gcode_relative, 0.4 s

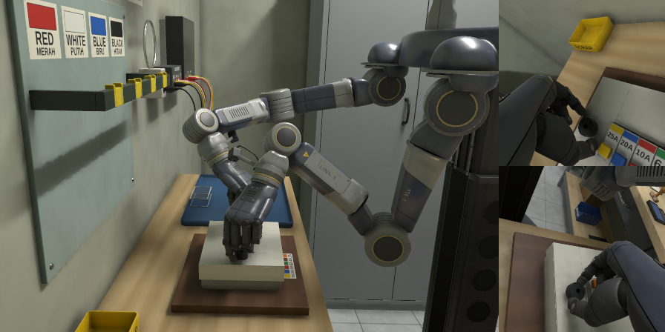R 467 49 104, 0 0 -100, -85 52 0, 9, tips 16 30 124, 15 64 125, 7 45 63, -10 43 56, -22 42 51. L 470 219 99, 0 0 -100, -59 -81 0, 22, tips 15 -21 124, 15 -72 125, 6 -44 74, -10 -40 66, -21 -39 60. Base. Camera 468 980 483, -1 -96 -26, -100 1 2

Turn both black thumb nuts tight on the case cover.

T1 G91 G1 X-0.2 Y-0.5 Z-2.3 A0.0 B0.1 C-1.7 S0.0
T1 M100 (thumb) -0.8 -4.9 1.3
T1 M100 (index) -0.3 4.1 1.5
T2 G91 G1 X0.1 Y0.5 Z-0.5 A-0.1 B0.1 C-1.7 S13.9
T2 M100 (thumb) 0.9 -6.2 0.0
T2 M100 (index) 0.9 4.9 0.0
